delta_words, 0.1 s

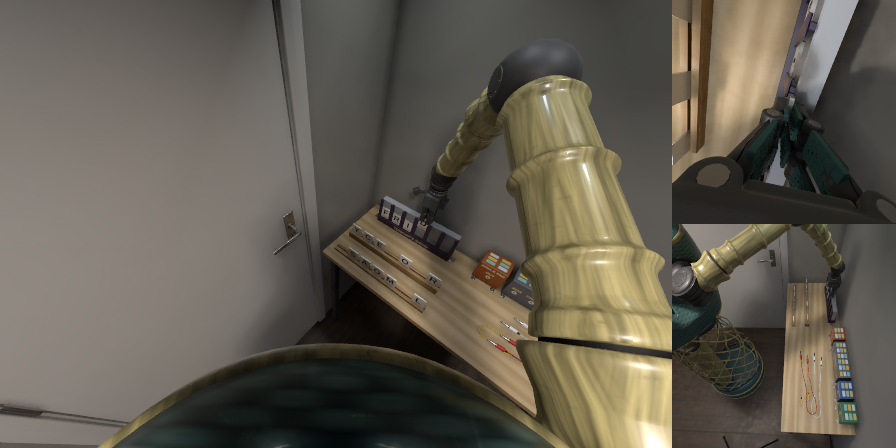R 371 761 712, 0 100 1, 68 -1 73, 4. Base. Head 2 48. Camera 1692, 0 74 67, 100 0 0

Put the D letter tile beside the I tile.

R right 0 tipaway 0 close 4 B500500500
